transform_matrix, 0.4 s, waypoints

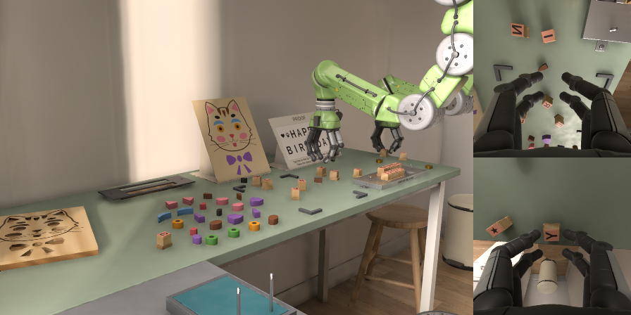R 473 -355 791, 0 -7 -100, 100 -3 0, 34, tips 19 -25 147, 18 25 146, -18 25 147, -18 -25 146. L 446 182 850, 0 0 -100, -100 7 0, 29, tips 19 22 147, 18 -22 147, -18 -22 146, -18 21 146. Base. Camera -296 1433 1170, 65 -73 -22, -75 -66 0
right matrix: 0.033 0.999 -0.003 0.473 0.997 -0.033 -0.069 -0.355 -0.069 -0.001 -0.998 0.791; gripper: 0.034; thumb: 0.019 -0.025 0.147; index: 0.018 0.025 0.146; middle: -0.018 0.025 0.147; ring: -0.018 -0.025 0.146
left matrix: -0.072 -0.997 0.000 0.446 -0.997 0.072 -0.001 0.182 0.001 0.000 -1.000 0.850; gripper: 0.029; thumb: 0.019 0.022 0.147; index: 0.018 -0.022 0.147; middle: -0.018 -0.022 0.146; ring: -0.018 0.021 0.146
base: 0.000 0.000 0.000

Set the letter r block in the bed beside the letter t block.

right matrix: 0.032 0.999 -0.003 0.474 0.997 -0.033 -0.069 -0.355 -0.069 -0.001 -0.998 0.791; gripper: 0.005; thumb: 0.019 -0.009 0.143; index: 0.018 0.005 0.141; middle: -0.018 0.004 0.140; ring: -0.018 -0.005 0.140
left matrix: -0.141 -0.990 -0.002 0.450 -0.990 0.141 0.000 0.194 0.000 0.002 -1.000 0.850; gripper: 0.028; index: 0.018 -0.023 0.147; middle: -0.018 -0.021 0.146
